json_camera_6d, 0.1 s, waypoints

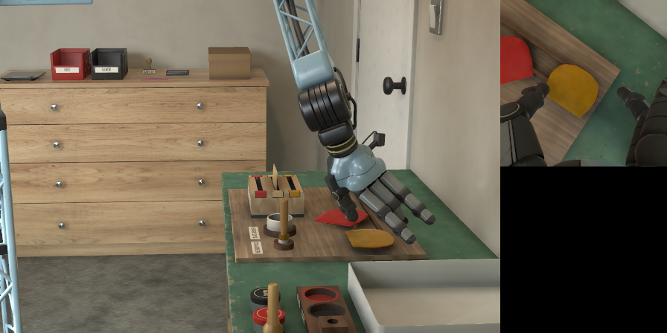R 252 108 1581, 41 80 44, 57 15 -81, 118, tips 0 -71 176, 30 124 158, 0 70 178, -30 125 157. Camera 569, 0 -97 -25
{"arm": {"position": [0.252, 0.108, 1.581], "rotation": [0.710, -0.580, 0.401, 0.574, 0.146, -0.806], "gripper": 0.118, "thumb": [0.000, -0.071, 0.176], "index": [0.030, 0.124, 0.158], "middle": [0.000, 0.070, 0.178], "ring": [-0.030, 0.125, 0.157]}}

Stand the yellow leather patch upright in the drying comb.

{"arm": {"position": [0.245, 0.102, 1.588], "rotation": [0.835, -0.520, 0.179, 0.327, 0.208, -0.922], "gripper": 0.118, "thumb": [0.000, -0.071, 0.175], "index": [0.030, 0.125, 0.157], "middle": [0.000, 0.070, 0.178], "ring": [-0.030, 0.126, 0.156]}}
